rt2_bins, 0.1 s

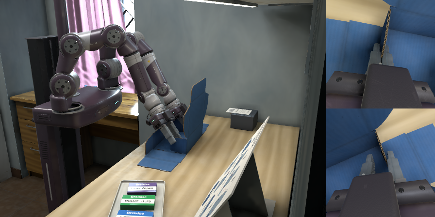R 497 -108 56, 63 -25 -74, -35 -94 2, 30. L 510 103 25, 60 -6 -80, -10 -100 0, 6. Base. Camera 797 -1186 535, -29 91 -30, 95 30 -2

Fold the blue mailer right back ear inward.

0 116 127 141 129 131 130 174 128 128 128 128 128 128 255 128 128 128
